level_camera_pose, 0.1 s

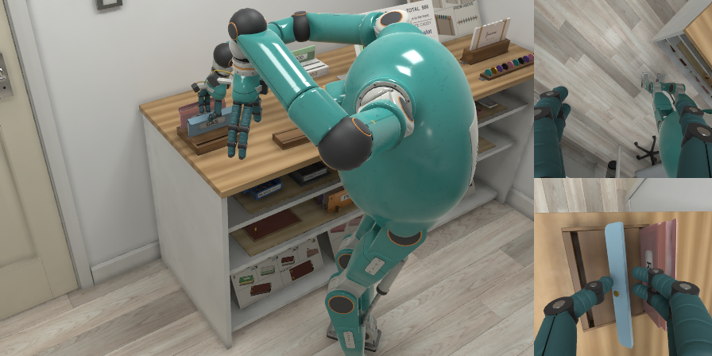R -175 957 1613, -28 94 18, -49 -30 82, 22, tips 0 -21 146, 12 19 147, -12 19 147. L -31 666 1041, 0 100 -1, 27 1 96, 126, tips 0 75 145, 12 -74 147, -12 -74 147. Base. Camera 1059, 1 60 80, 100 -2 0
R456739653472594518451470582022t500500500i500500500m500500500 L492667510500600499527501596126t500500500i500500500m500500500 B500500500

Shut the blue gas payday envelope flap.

R456741654472594518451470582021t500500499
